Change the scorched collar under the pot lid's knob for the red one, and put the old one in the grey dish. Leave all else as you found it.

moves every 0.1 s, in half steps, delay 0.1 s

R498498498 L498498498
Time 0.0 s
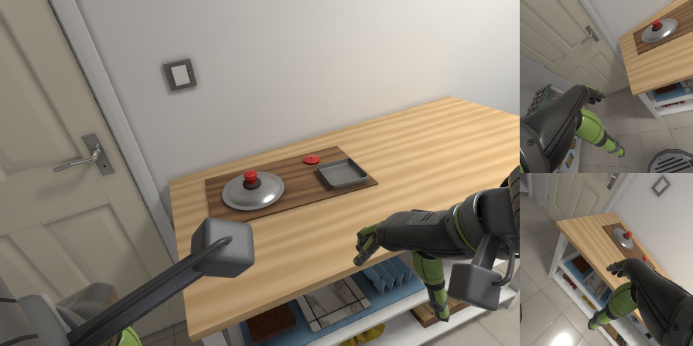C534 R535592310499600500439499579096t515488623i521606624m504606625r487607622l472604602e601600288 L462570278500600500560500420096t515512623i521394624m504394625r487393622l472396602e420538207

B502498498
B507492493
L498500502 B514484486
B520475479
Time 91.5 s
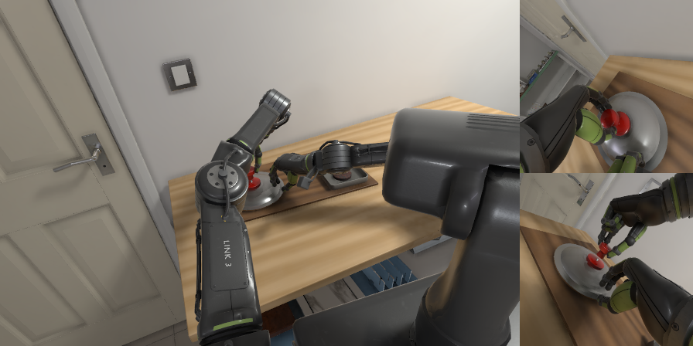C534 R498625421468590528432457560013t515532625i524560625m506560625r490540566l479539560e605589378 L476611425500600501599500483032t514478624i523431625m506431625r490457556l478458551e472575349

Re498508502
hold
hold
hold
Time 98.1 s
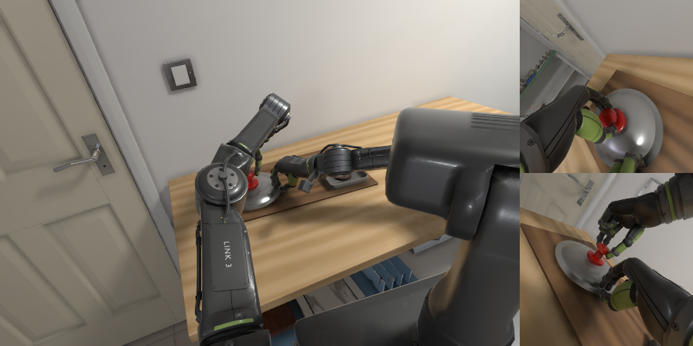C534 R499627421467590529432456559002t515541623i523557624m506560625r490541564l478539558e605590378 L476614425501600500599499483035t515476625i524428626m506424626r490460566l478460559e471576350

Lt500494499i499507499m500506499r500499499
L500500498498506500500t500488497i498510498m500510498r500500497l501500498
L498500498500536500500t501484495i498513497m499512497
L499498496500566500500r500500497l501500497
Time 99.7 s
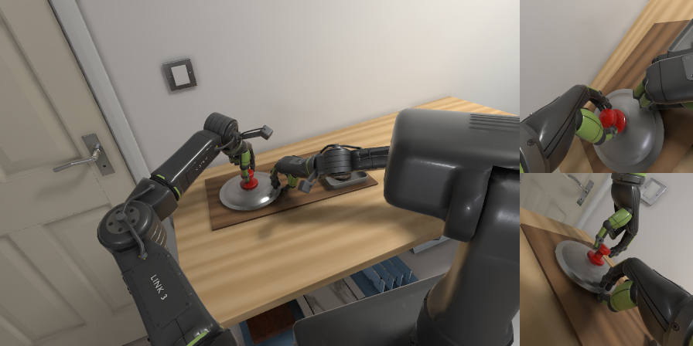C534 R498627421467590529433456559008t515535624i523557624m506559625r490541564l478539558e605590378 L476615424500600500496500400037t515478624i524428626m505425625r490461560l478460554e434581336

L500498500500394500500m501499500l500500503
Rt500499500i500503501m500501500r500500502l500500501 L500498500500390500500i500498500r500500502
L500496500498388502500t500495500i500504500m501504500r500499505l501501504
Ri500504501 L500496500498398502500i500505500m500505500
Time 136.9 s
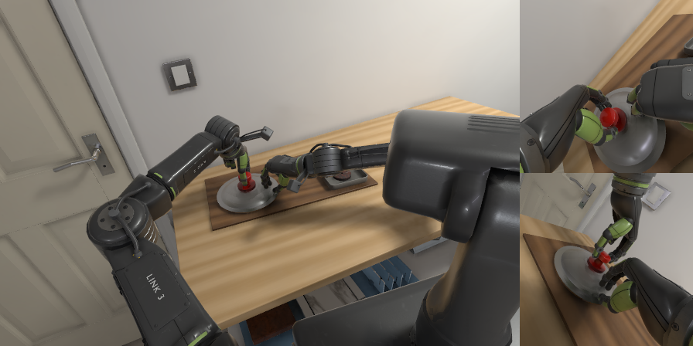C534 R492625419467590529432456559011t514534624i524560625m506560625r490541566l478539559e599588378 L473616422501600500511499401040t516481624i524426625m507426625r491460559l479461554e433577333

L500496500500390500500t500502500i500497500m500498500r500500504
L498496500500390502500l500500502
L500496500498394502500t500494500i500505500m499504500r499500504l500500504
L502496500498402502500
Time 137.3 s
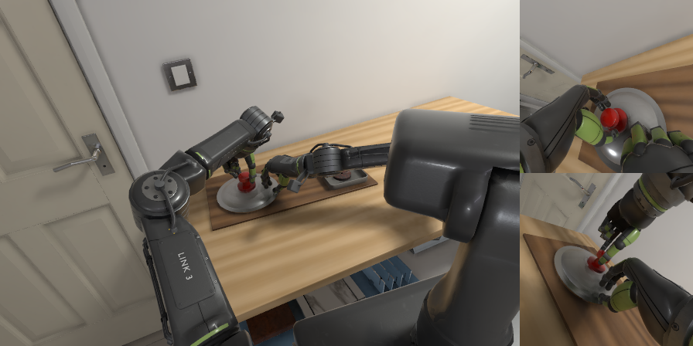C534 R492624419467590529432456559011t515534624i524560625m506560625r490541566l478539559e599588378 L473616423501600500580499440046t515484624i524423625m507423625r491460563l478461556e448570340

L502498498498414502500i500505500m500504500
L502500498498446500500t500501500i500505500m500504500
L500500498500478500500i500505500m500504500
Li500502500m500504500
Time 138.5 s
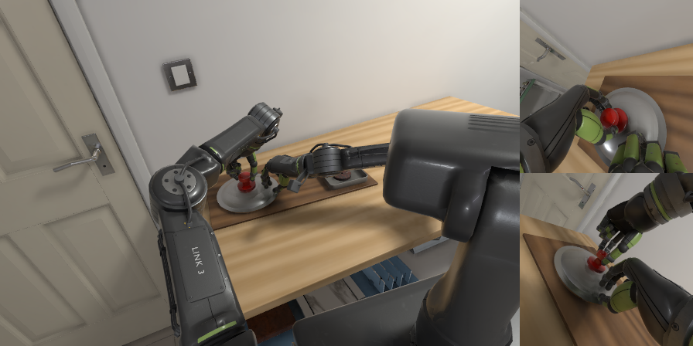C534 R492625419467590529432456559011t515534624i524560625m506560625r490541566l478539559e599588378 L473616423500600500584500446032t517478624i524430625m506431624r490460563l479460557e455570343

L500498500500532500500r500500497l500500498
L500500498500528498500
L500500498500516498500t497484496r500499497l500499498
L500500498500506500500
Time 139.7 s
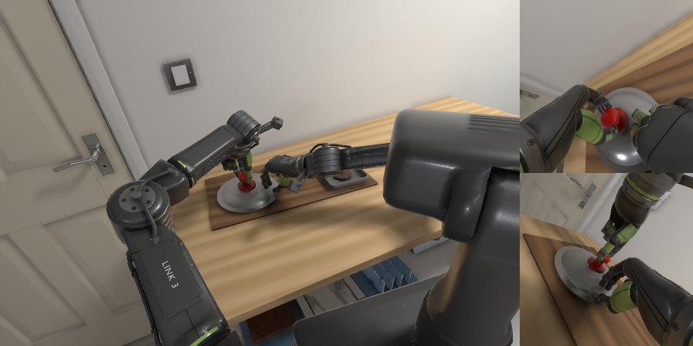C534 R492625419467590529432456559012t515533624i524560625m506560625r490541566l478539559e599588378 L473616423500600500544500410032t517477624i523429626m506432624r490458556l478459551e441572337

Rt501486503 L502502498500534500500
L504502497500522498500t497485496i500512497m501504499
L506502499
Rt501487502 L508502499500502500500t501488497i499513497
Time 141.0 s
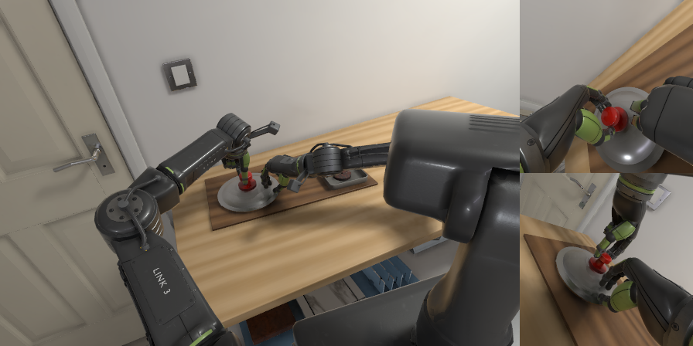C534 R492624419467590528432457559014t515533624i524563625m506563625r490541566l478539559e599588378 L473615423500600500527500404035t511477623i524426626m506429625r490457556l478459551e436574335

R504474497t500467499i500512500m500512500 L499452496t502519501i500485500m500479500r500502504
R510458497498502498500t500466496i500515500m500514500 L498440490t503505501i500498500m500494501r500504505l501502505
R519442495493508493500t500488498 L492438475t503512500i500491499m500489500r500502506l501501503
R531438493486514486500t500505500e497436482 L485440456500502500500t502511500i500491499m500491500l501502505
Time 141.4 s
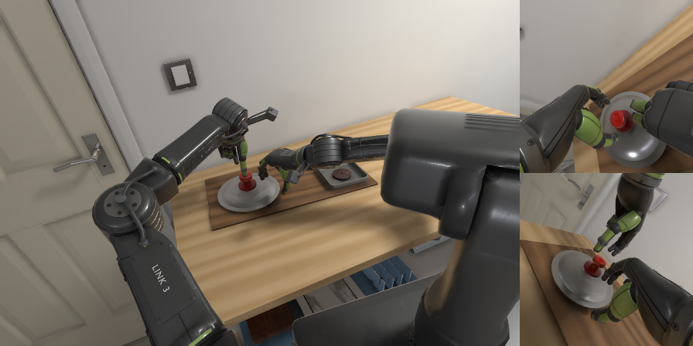C534 R493618419469591527432459561067t516497624i524579625m506579626r490541566l478539559e600584378 L473605422501600500527500404057t513489624i524417626m506416625r490460560l478460554e437570334

R537440490481516481500t501513502e495436481 L477442443500504500500r500499503l501501504e471472458
R541440488479518479500t500510501 L474446437r500500502
R543442487479518481500 L477452443500502500500r500500502
R541444490479516481500 L483460452r500500502l500500501
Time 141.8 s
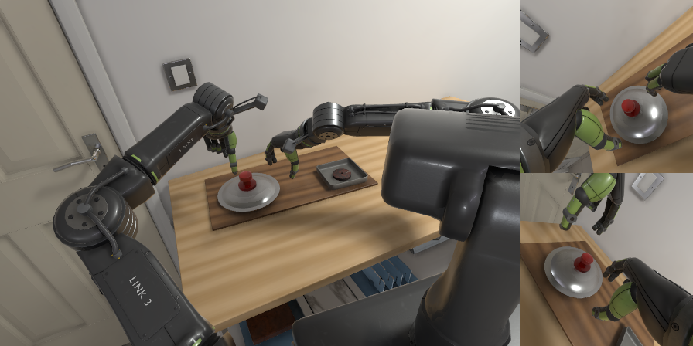C534 R502605416484598516436478574061t516508625i524585625m506584626r490541566l478539559e599572374 L467593409500600500525500403080t515501624i524406625m506406625r490460564l479461559e431564325

R537452492481514483500 L489472465498502500500
R531458493483514484500 L492482477498502500500
R525468494488510488500 L498488488
R517478495493506493500 L499494494
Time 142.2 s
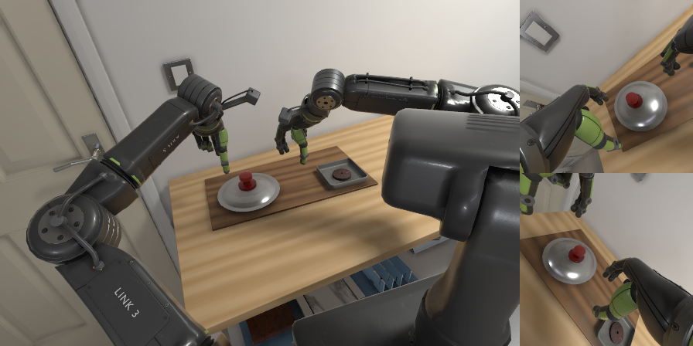C534 R510596414497600502443496582060t516509625i524585625m506584626r490541566l478539559e597565371 L465588403500600500524500403080t515501624i524406625m506406625r490460566l479461559e428563319

R510488497497504496500
R504494497
hold
hold
hold
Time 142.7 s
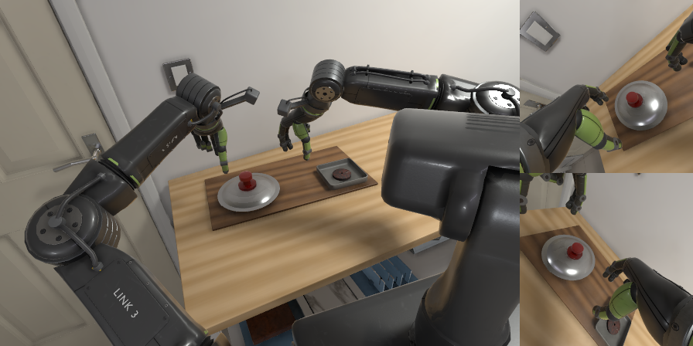C534 R511593414500600500445500583060t516509625i524585625m506584626r490541566l478539559e596563370 L465588403500600500524500403080t515501624i524406625m506406625r490460566l479461559e427563319

hold
R500500498
L504496499
hold
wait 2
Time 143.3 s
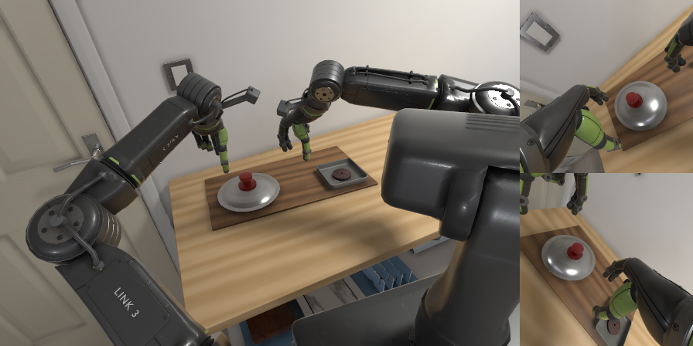C534 R511594414500600500445500583060t516509625i524585625m506584626r490541566l478539559e596563370 L465587403500600500524500403080t515501624i524406625m506406625r490460566l479461559e428562319

hold
hold
L502498498
hold
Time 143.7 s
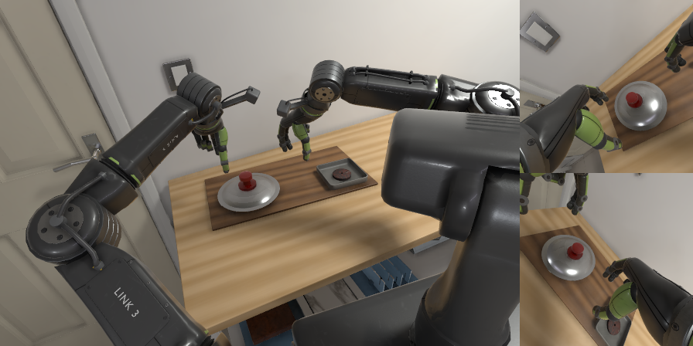C534 R511594414500600500445500583060t516509625i524585625m506584626r490541566l478539559e596563370 L465587403500600500524500403080t515501624i524406625m506406625r490460566l479461559e428562319

hold
hold
hold
hold
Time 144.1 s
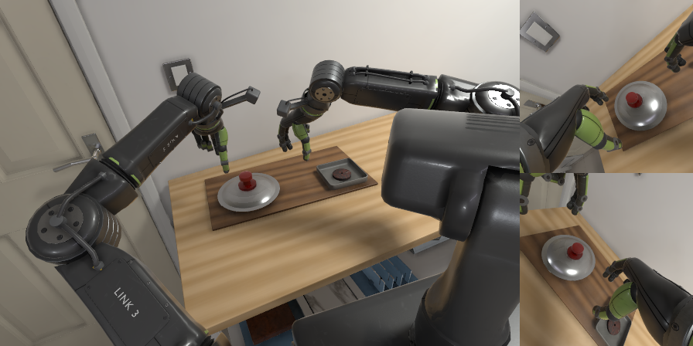C534 R511594414500600500445500583060t516509625i524585625m506584626r490541566l478539559e596563370 L465587403500600500524500403080t515501624i524406625m506406625r490460566l479461559e428562319

done
